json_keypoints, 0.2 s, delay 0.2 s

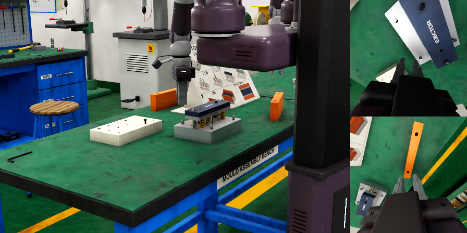R 330 -453 179, 1 0 -100, -63 -78 -1, 26. L 452 -72 113, 0 0 -100, -82 58 0, 23. Base. Camera -757 1122 487, 70 -67 -25, -70 -72 -2
{"right": {"points": [328.8, -453.1, 298.8, 344.0, -435.0, 179.0, 315.1, -470.6, 178.7]}, "left": {"points": [452.6, -72.2, 233.4, 434.7, -60.1, 113.5, 469.7, -84.7, 113.4]}, "base": [0.0, 0.0, 0.000]}

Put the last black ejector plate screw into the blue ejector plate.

{"right": {"points": [328.6, -453.3, 298.9, 343.7, -435.1, 179.0, 314.9, -470.7, 178.7]}, "left": {"points": [479.6, -36.4, 224.3, 457.6, -36.0, 104.4, 500.4, -37.5, 104.2]}}
